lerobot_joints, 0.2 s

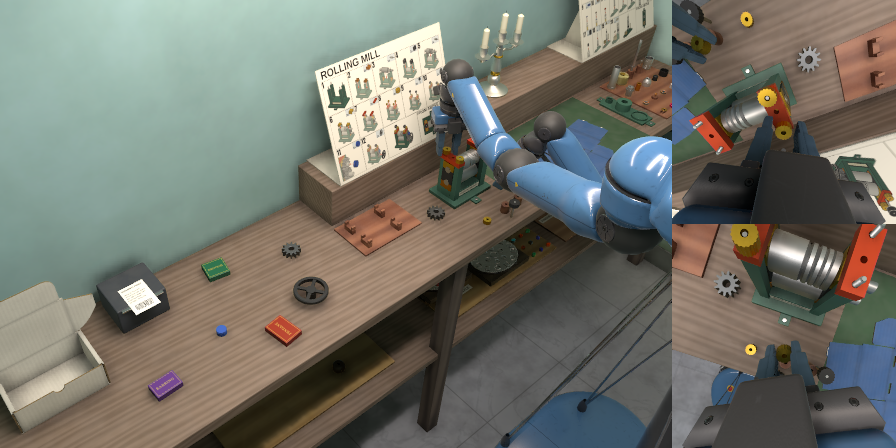R joints -16 17 117 0 -111 -14, 547 -80 99, 39 11 -91, 48 -87 10, 21. L joints -21 63 47 0 -110 167, 688 -13 152, -1 0 -100, 55 84 0, 31. Torso joints 627. Base. Camera -271 1177 1224, 57 -48 -67, -64 -77 1
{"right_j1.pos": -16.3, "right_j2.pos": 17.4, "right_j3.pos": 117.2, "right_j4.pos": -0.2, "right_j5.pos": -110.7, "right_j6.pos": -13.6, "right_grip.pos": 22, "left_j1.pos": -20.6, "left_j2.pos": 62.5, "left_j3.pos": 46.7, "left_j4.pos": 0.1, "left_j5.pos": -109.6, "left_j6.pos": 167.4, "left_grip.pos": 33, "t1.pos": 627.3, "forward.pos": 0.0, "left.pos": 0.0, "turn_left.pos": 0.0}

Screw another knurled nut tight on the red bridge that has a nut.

{"right_j1.pos": -16.3, "right_j2.pos": 17.4, "right_j3.pos": 117.3, "right_j4.pos": -0.1, "right_j5.pos": -110.7, "right_j6.pos": -13.6, "right_grip.pos": 0, "left_j1.pos": -20.6, "left_j2.pos": 62.6, "left_j3.pos": 46.5, "left_j4.pos": 0.1, "left_j5.pos": -109.6, "left_j6.pos": 169.4, "left_grip.pos": 33, "t1.pos": 627.3, "forward.pos": 0.0, "left.pos": 0.0, "turn_left.pos": 0.0}
